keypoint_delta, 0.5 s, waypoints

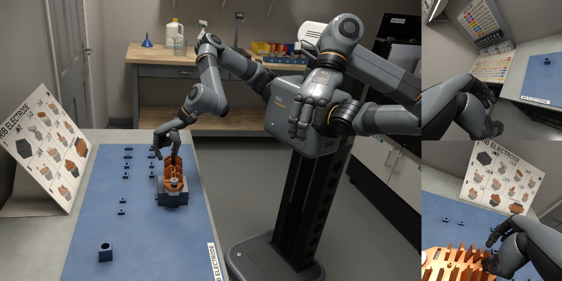R -97 513 879, 4 99 -15, -97 7 23, 10, tips 16 28 123, 25 64 125, 6 45 64, -14 42 56. L 225 274 630, 1 100 0, 52 -1 86, 35, tips 17 -21 124, 26 -72 125, 6 -72 124, -13 -40 67. Base. Camera 650, 4 45 89, 100 -9 0

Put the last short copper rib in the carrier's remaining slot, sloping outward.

R495415509505501502496501503t501499500i500502500m500500506r500499505 L500500500503500504498500496t500500500i500500500m500500500r500500500 B500500500
